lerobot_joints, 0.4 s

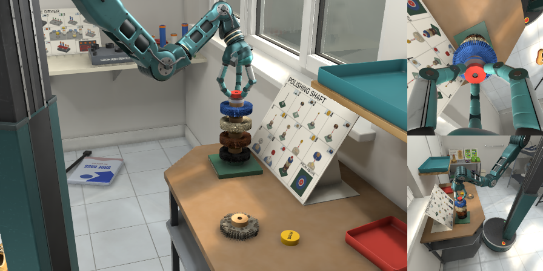R joints -49 35 88 -42 -109 -119, 443 313 268, 0 0 -100, -85 52 0, 36, tips 0 -27 151, 23 13 151, -22 13 151. Torso joints 775. Base. Camera 578 -1120 749, -15 90 -40, 99 16 0
{"j1.pos": -49.1, "j2.pos": 34.6, "j3.pos": 87.6, "j4.pos": -42.0, "j5.pos": -108.7, "j6.pos": -118.5, "grip.pos": 25, "thumb_x.pos": 0.0, "thumb_y.pos": -26.8, "thumb_z.pos": 150.8, "index_x.pos": 23.1, "index_y.pos": 13.3, "index_z.pos": 151.4, "middle_x.pos": -22.5, "middle_y.pos": 13.0, "middle_z.pos": 151.5, "t1.pos": 775.2, "forward.pos": 0.0, "left.pos": 0.0, "turn_left.pos": 0.0}

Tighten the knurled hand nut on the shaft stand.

{"j1.pos": -48.9, "j2.pos": 34.9, "j3.pos": 94.4, "j4.pos": -40.3, "j5.pos": -109.2, "j6.pos": -129.3, "grip.pos": 36, "thumb_x.pos": 0.0, "thumb_y.pos": -33.2, "thumb_z.pos": 151.8, "index_x.pos": 28.2, "index_y.pos": 16.0, "index_z.pos": 152.0, "middle_x.pos": -28.6, "middle_y.pos": 16.6, "middle_z.pos": 152.0, "t1.pos": 775.2, "forward.pos": 0.0, "left.pos": 0.0, "turn_left.pos": 0.0}
